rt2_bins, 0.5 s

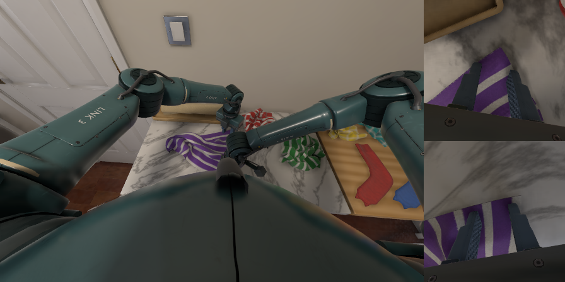R 316 -42 854, 0 0 -100, -98 18 0, 34. L 529 -27 854, 0 -1 -100, -54 -84 1, 32. Base. Head 6 54. Camera 101 7 1376, 58 6 -81, 10 -100 0

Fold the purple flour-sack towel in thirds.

0 129 128 128 128 129 128 187 128 128 129 128 128 128 192 128 128 128 128 128
